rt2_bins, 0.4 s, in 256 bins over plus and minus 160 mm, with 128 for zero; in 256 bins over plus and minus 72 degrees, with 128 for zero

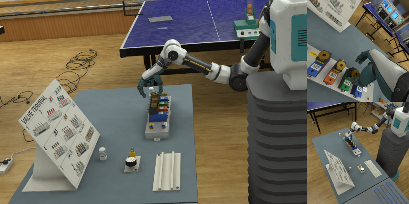R 540 -327 113, 1 0 -100, 100 0 1, 53, tips 14 12 124, 24 79 125, 7 80 126, -10 40 65, -21 39 59. Base. Camera 370 1517 795, 8 -93 -36, -99 -6 -9

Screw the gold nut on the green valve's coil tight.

0 144 131 129 128 128 128 127 129 130 128 128 128 128 128 128 128 128 128 129 128 128 128 128 128 128
